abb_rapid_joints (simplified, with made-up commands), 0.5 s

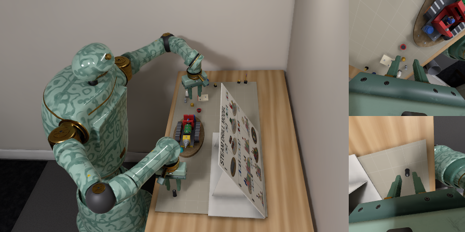R joints 104 44 -95 114 -123 104 -63, 467 -180 65, 0 -1 -100, -98 -18 0, 29. L joints 98 69 -77 122 141 -132 -132, 419 330 122, -6 8 -99, -80 -60 0, 35. Torso joints 233. Base. Camera 835 -980 1152, -29 71 -64, 95 30 -10
T_ROB_R: MoveAbsJ [104.2,44.3,-95.1,114.4,-123.4,104.3,-62.7], v10, fine, tool0;
T_ROB_R: g_MoveTo 29.5;
T_ROB_L: MoveAbsJ [98.0,69.0,-77.0,121.9,141.2,-131.5,-132.2], v10, fine, tool0;
T_ROB_L: g_MoveTo 34.6;
Set_torso [233.2];
Set_base [0.0,0.0,0.0];

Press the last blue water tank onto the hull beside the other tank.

T_ROB_R: MoveAbsJ [104.2,44.3,-95.1,114.4,-123.5,104.3,-62.7], v10, fine, tool0;
T_ROB_R: g_MoveTo 30.0;
T_ROB_L: MoveAbsJ [90.5,85.2,-73.0,109.5,132.2,-121.2,-141.8], v300, fine, tool0;
Set_base [-0.1,0.0,0.0];
